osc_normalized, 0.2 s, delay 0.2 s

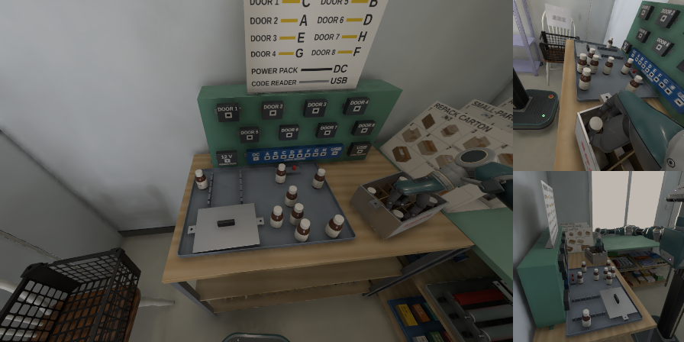R 456 -440 103, -33 15 -93, 38 93 1, 18, tips 16 24 125, 15 69 126, 7 44 69, -10 42 61, -22 41 53. Base. Camera 136 -3 578, 72 3 -69, 4 -100 0

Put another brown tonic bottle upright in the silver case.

[-0.012, 0.097, 0.130, -0.035, -0.082, 0.000, 0.59, -0.003, -0.008, 0.000, 0.000, 0.013, 0.003, -0.003, -0.003, 0.019, 0.000, -0.006, 0.012, 0.005, 0.000, 0.008, 0.000, 0.000, 0.000]
